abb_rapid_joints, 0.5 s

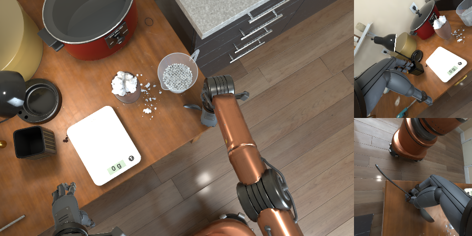R joints 3 86 -46 32 -145 -76 24, 603 -284 18, 30 -29 -91, -64 64 -41, 0, tips 11 34 104, 17 40 105, 3 42 105, -11 43 102. L joints -17 23 -11 104 -46 24 40, 548 146 306, 0 0 -100, -100 0 0, 81, tips 13 10 103, 18 -89 104, 3 -89 105, -11 -90 102. Torso joints 109. Camera 487 -66 1045, 16 -10 -98, -53 -85 1
T_ROB_R: MoveAbsJ [3.0,85.8,-46.5,31.6,-144.6,-76.1,23.6], vmax, fine, tool0;
T_ROB_R: g_MoveTo 0.0;
T_ROB_R: Set_thumb [11.1,34.0,103.9];
T_ROB_R: Set_index [17.4,39.7,104.6];
T_ROB_R: Set_middle [3.4,42.1,104.7];
T_ROB_R: Set_ring [-10.9,42.6,101.8];
T_ROB_L: MoveAbsJ [-17.4,23.0,-10.7,104.2,-46.2,24.1,40.1], vmax, fine, tool0;
T_ROB_L: g_MoveTo 80.6;
T_ROB_L: Set_thumb [12.6,10.3,103.3];
T_ROB_L: Set_index [17.8,-89.0,104.3];
T_ROB_L: Set_middle [3.4,-89.5,105.3];
T_ROB_L: Set_ring [-10.6,-90.1,102.1];
Set_torso [108.7];

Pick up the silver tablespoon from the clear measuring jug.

T_ROB_R: MoveAbsJ [4.9,89.2,-51.3,22.8,-145.1,-82.2,5.7], vmax, fine, tool0;
T_ROB_R: Set_thumb [13.5,39.9,102.2];
T_ROB_R: Set_index [16.9,36.6,103.3];
T_ROB_R: Set_middle [3.5,42.0,104.3];
T_ROB_R: Set_ring [-10.3,42.4,102.0];
T_ROB_L: MoveAbsJ [-17.3,22.8,-10.4,104.0,-45.9,24.5,39.8], vmax, fine, tool0;
Set_torso [106.5];
